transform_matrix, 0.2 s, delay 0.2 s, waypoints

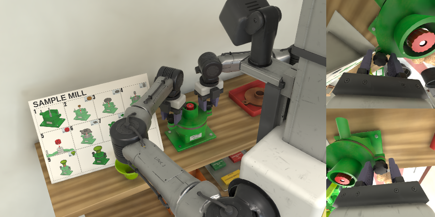R 504 -256 131, 0 0 -100, -26 -97 0, 40. L 554 -109 130, 0 0 -100, -97 -25 0, 40. Base. Camera -194 603 1026, 57 -52 -64, -70 -72 -5
right matrix: 0.965 -0.261 0.002 0.504 -0.261 -0.965 0.003 -0.256 0.001 -0.004 -1.000 0.131; gripper: 0.040
left matrix: 0.254 -0.967 0.004 0.554 -0.967 -0.254 0.002 -0.109 -0.001 -0.005 -1.000 0.130; gripper: 0.040
base: 0.000 0.000 0.000

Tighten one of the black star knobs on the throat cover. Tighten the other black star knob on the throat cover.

right matrix: 0.841 0.541 -0.002 0.504 0.541 -0.841 0.003 -0.257 0.000 -0.003 -1.000 0.131
left matrix: 0.888 -0.460 0.003 0.555 -0.460 -0.888 -0.003 -0.109 0.004 0.001 -1.000 0.129
